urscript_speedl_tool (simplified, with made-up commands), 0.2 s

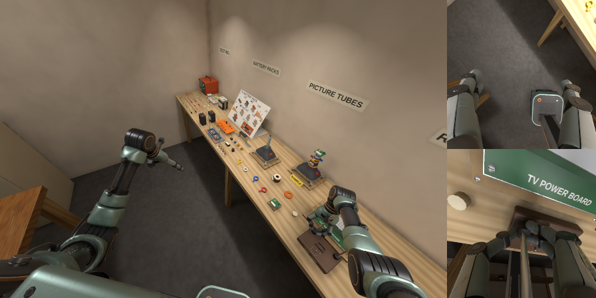R 451 798 264, -17 95 -24, 78 -2 -63, 14, tips 0 -15 144, 12 15 145, -12 16 146. L -271 550 461, 3 95 31, 98 3 -19, 126, tips 0 75 145, 12 -74 147, -12 -74 147. Base. Head 11 43. Camera 853, 0 69 72, 100 0 0

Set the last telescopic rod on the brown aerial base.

right: speedl(in_tool([0.005, 0.005, 0.002, 0.58, -0.04, 1.90]), a=5)
right: rq_move(254)
right: set_thumb([0.000, 0.000, 0.000])
right: set_index([0.000, 0.000, 0.000])
right: set_middle([0.000, 0.000, 0.000])
left: speedl(in_tool([0.000, 0.000, 0.000, 0.00, 0.00, 0.00]), a=5)
left: rq_move(0)
left: set_thumb([0.000, 0.000, 0.000])
left: set_index([0.000, 0.000, 0.000])
left: set_middle([0.000, 0.000, 0.000])
set_base([0.000, 0.000, 0.00])
set_head([0.00, 0.00])
